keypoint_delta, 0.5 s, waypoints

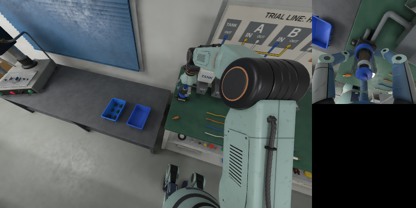R 190 560 469, 0 100 0, 93 0 -37, 58, tips 0 -37 146, 32 18 147, -32 18 147. Base. Camera 647, 0 84 54, 100 0 0

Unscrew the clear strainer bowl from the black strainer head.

R500500500510500501490500500t500504501i495498500m504498500 B500500500
